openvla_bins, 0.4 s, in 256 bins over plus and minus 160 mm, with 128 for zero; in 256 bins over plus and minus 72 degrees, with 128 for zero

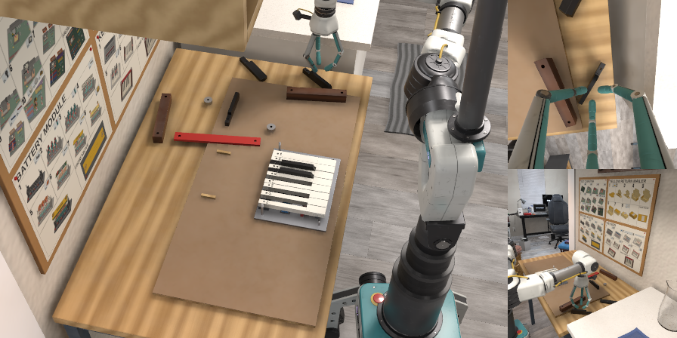R 202 -312 2143, 1 64 77, 78 -48 39, 25, tips 0 -19 200, 17 9 200, -16 9 200. Base. Camera 1513, -1 -64 -77

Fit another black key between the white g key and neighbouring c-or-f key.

128 135 136 128 128 128 37 128 128 128 128 128 128 128 128 128 128 128 128
